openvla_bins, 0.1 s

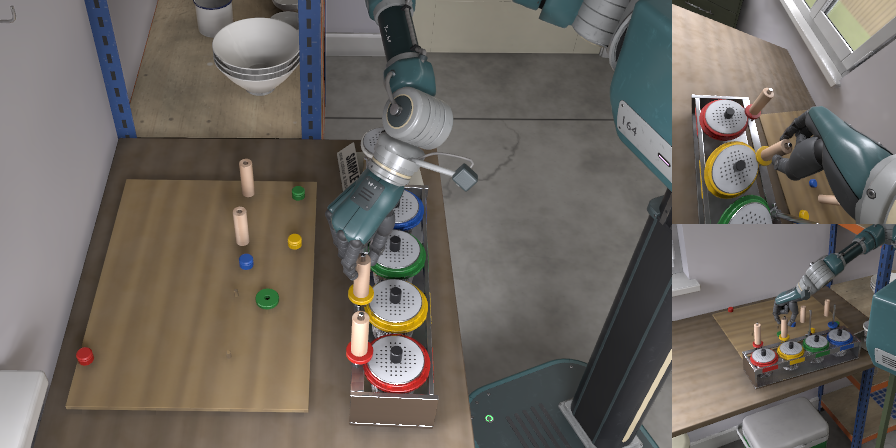R 38 57 1146, -3 70 71, -71 49 -51, 12, tips 15 29 124, 16 66 125, 7 45 63, -10 43 56, -22 42 51. Base. Camera 1047, 1 -68 -73

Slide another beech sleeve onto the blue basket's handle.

128 122 121 128 128 128 51 128 128 128 128 128 128 128 128 130 128 126 130 128 128 128 128 128 128
